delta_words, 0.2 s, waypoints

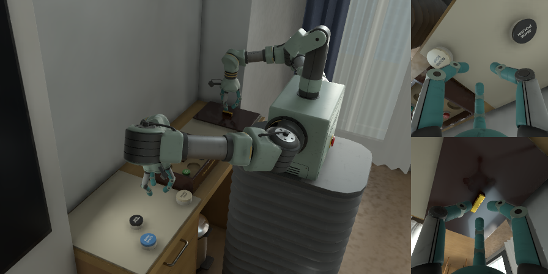R 156 914 1777, 0 100 0, 42 0 91, 32, tips 0 -24 147, 21 12 146, -20 12 147. L -122 894 1109, 0 100 1, -60 1 -80, 44, tips 0 30 147, 26 -15 147, -26 -15 147. Base. Camera 985, 3 52 85, 100 -5 0

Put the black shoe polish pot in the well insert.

R right 0 open 1t500500501i501501500m500500499 L left 35 down 12 near 63 tipnear 1 cw 6t500500500i500500500m501501500 B500500500
